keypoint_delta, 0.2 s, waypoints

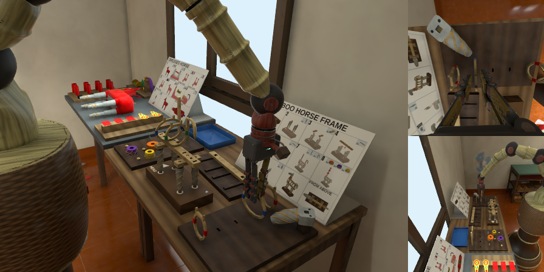R 160 499 709, -1 100 0, -85 0 -53, 22. Base. Camera 1320, 1 42 91, 100 -2 0

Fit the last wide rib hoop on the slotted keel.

R500500500481500488519500512 B500500500
